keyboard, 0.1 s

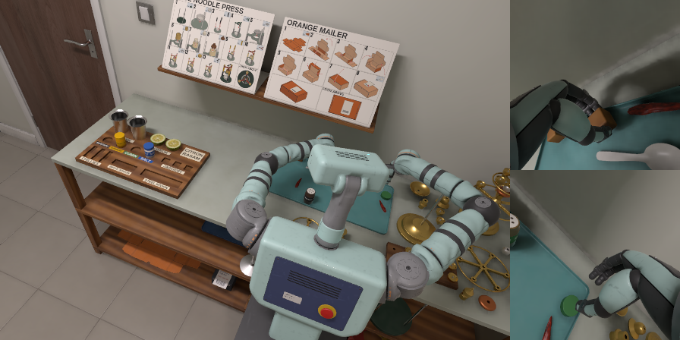R 642 934 950, 0 100 0, 39 0 92, 37, tips 13 15 105, 18 64 105, 3 64 105. L 370 1029 1132, 0 100 -1, 11 -1 -99, 23, tips 13 -21 104, 18 -57 105, 3 -58 105. Base. Camera 1056, 7 70 71, 100 -9 0

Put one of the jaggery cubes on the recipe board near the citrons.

L> r2 x15
